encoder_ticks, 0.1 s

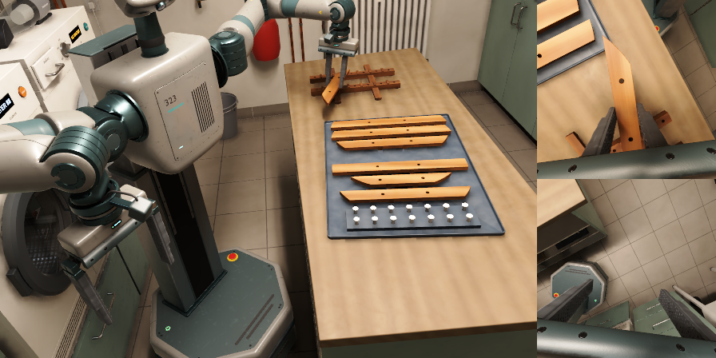R joints -5 113 17 124 -65 87 -143, 402 -450 243, 0 0 -100, 0 -100 0, 128. L joints 88 117 -87 124 -86 98 -72, 217 621 93, -12 -2 -99, -98 -18 12, 39. Torso joints 671. Base. Camera 901 -672 791, -51 62 -60, 82 56 -12
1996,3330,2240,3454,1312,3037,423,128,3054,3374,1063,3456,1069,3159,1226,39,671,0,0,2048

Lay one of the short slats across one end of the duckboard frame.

1996,3330,2239,3454,1312,3036,423,128,3050,3445,1058,3409,1070,3164,1239,25,671,0,0,2048
